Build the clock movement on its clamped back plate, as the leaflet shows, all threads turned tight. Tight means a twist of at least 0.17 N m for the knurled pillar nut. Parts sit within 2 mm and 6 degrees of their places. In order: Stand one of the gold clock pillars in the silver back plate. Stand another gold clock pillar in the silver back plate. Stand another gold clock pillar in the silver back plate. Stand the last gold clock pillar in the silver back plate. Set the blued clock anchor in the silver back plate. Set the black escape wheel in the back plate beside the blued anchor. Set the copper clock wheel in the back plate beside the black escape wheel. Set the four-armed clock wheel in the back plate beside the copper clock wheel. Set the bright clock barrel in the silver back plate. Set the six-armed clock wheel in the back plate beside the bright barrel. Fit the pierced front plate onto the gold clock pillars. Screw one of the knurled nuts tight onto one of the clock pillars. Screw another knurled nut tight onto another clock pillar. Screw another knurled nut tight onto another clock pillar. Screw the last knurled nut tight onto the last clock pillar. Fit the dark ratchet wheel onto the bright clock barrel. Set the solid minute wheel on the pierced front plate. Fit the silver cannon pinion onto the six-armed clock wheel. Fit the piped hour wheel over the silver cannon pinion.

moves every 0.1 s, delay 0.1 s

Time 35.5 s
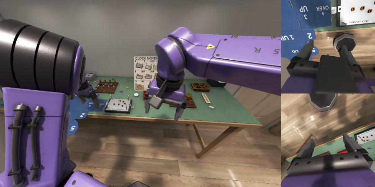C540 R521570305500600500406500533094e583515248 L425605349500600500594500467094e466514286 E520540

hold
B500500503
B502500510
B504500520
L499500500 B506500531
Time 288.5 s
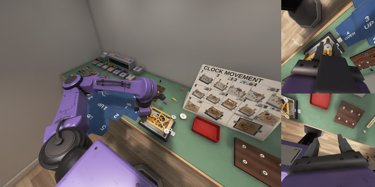C546 R597558267500600500600500493062e619536193 L506615316500600501489499599031e425574335 E532546

L500500500500429500500
L500500500500429500500e498487498
L500499500500429500500
L499500499500428500500e497488498
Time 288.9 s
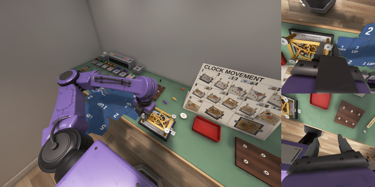C546 R597556267500600500600500493062e619535193 L506613316500600500414500551031e425567334 E532546

L499500499500428500500
L500500500500428500500
L500500500500429500500e499487497
L500500500500429500500
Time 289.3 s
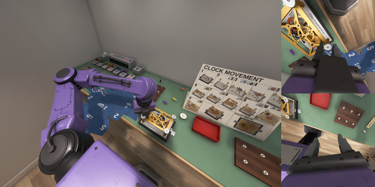C546 R597557267500600500600500493062e619536193 L506614316500600500402500481031e424564333 E532546

L500500500500429500500
L500499500500430500500e499488497
L500499500500438500500
L500500500500449500500
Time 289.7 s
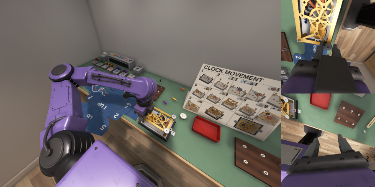C546 R597557267500600500600500493062e619536193 L506614316500600500456500410031e423559332 E532546

L500500500500467500500
L500500500500483500500
hold
hold
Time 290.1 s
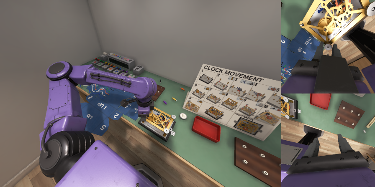C546 R597557267500600500600500493062e619536193 L506614316500600500499500400031e423556331 E532546

hold
L500500500500512500469
L500500500500526500500e501507502
L500500500500543500500
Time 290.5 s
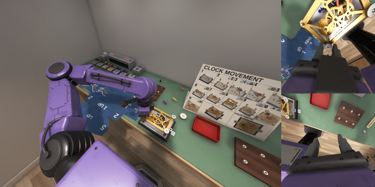C546 R597557267500600500600500493062e619536193 L506614316500600500499500400023e423556331 E532546

L500500500500555500500
L500500500500562500500e502512503
L500500500500564500500
L500500500500565500500
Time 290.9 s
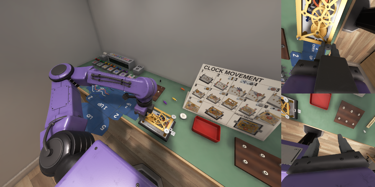C546 R597557267500600500600500493062e619536193 L506614316500600500446500416023e423560332 E532546

L500500500500565500500e502513503
L500500500500565500500
L500500500500563500500
L500500500500557500500e501514503
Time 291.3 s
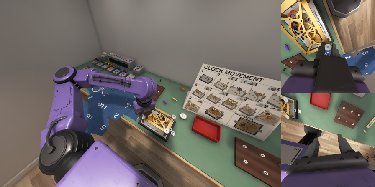C546 R597557267500600500600500493062e619536193 L506614316500600500403500475023e424564333 E532546

L500500500500548500500
L500500500500541500500
L500499500500536499500
L500499500500534499500
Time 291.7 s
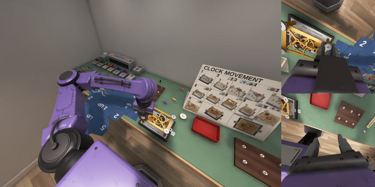C546 R597558267500600500600500493062e619536193 L506615316500600500406500534023e424568334 E532546

L500499500500533499500
L500499500500533500500
L500499500500533500500e501508501
L500499500500533500500
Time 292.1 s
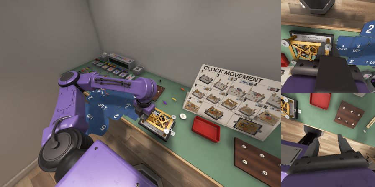C546 R597558267500600500600500493062e619536193 L506615316500600500423500563023e424570334 E532546

L500499500500533500500
L500499500500533499500
L500500500500532499500
L500500500500526500500
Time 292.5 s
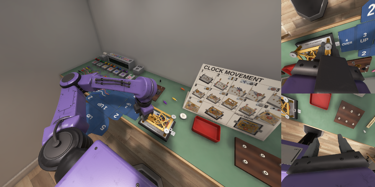C546 R597557267500600500600500493062e619536193 L506614316500600500456500590023e425572334 E532546

L500500500500493500500
hold
hold
hold
